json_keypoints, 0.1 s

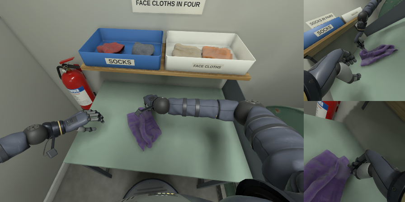R 546 -27 888, 12 4 -99, 95 30 13, 0, tips 15 38 125, 21 52 126, 5 50 126, -13 47 122, -27 49 109. L 435 230 941, 26 -43 -87, -45 74 -50, 41, tips 15 -19 125, 21 -75 125, 4 -75 125, -12 -75 122, -27 -77 109. Base. Head -6 52. Camera 126 -7 1489, 62 -6 -78, -10 -100 0
{"right": {"points": [531.7, -31.7, 1007.0, 536.8, -29.9, 886.7, 555.7, -23.9, 889.2], "thumb": [15.4, 37.8, 124.8], "index": [21.1, 51.8, 126.0], "middle": [4.8, 49.8, 126.0], "ring": [-12.6, 47.0, 121.7], "little": [-27.2, 48.5, 109.5]}, "left": {"points": [404.5, 281.3, 1045.1, 421.6, 252.3, 926.0, 448.7, 207.2, 956.3], "thumb": [14.9, -19.0, 124.7], "index": [21.1, -74.7, 125.1], "middle": [4.0, -74.6, 125.2], "ring": [-12.4, -75.0, 121.6], "little": [-27.4, -77.0, 108.9]}, "base": [0.0, 0.0, 0.000], "head": [-0.098, 0.900]}

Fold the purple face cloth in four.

{"right": {"points": [498.5, -42.5, 1032.9, 510.0, -37.9, 913.1, 528.5, -31.3, 916.8], "thumb": [20.6, 76.9, 103.6], "index": [18.8, 29.3, 114.9], "middle": [5.0, 37.7, 119.0], "ring": [-12.6, 47.4, 121.7]}, "left": {"points": [404.2, 281.1, 1045.0, 421.2, 252.1, 925.9, 448.4, 207.0, 956.3], "thumb": [15.0, -19.0, 124.7], "index": [21.2, -75.1, 125.0], "middle": [4.4, -75.2, 125.2], "little": [-27.4, -77.4, 108.8]}, "base": [-0.1, 0.0, 0.000], "head": [-0.101, 0.899]}
